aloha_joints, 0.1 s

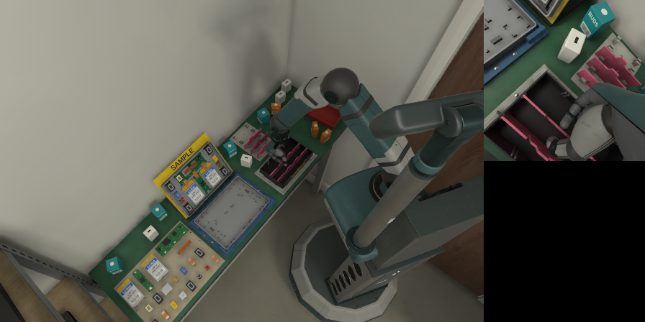R joints -34 43 114 23 3, 380 239 849, -52 -31 -80, 68 41 -60, 5, tips 18 28 123, 19 53 108, 6 43 71. Torso joints 689. Base. Camera -253 566 2134, 47 -12 -87, -32 -95 -5
[-0.599, 0.751, 1.987, 0.407, 0.054, 0.05, 0.018, 0.028, 0.123, 0.019, 0.053, 0.108, 0.006, 0.043, 0.071, 0.689, 0.000, 0.000, 0.000]

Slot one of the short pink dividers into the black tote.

[-0.597, 0.723, 1.989, 0.433, 0.052, 0.05, 0.017, 0.029, 0.123, 0.019, 0.054, 0.108, 0.006, 0.043, 0.071, 0.689, 0.000, 0.000, 0.000]
